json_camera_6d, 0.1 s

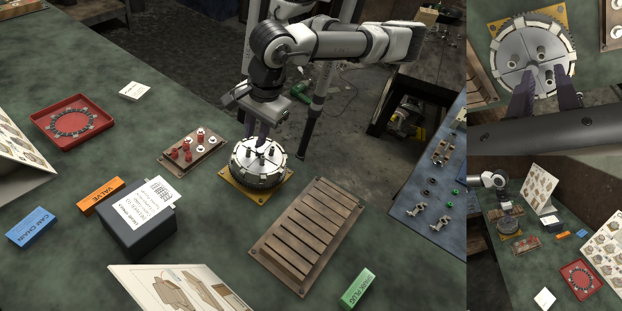R 50 -43 698, -8 67 74, -75 -53 40, 25. Base. Camera 610, 7 -67 -74
{"arm": {"position": [0.050, -0.043, 0.698], "rotation": [-0.661, 0.521, -0.540, -0.746, -0.531, 0.402], "gripper": 0.025}, "base": [0.000, 0.000, 0.000]}

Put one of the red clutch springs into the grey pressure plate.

{"arm": {"position": [0.006, -0.071, 0.709], "rotation": [-0.834, 0.366, -0.414, -0.547, -0.647, 0.531], "gripper": 0.025}, "base": [0.000, 0.000, 0.000]}
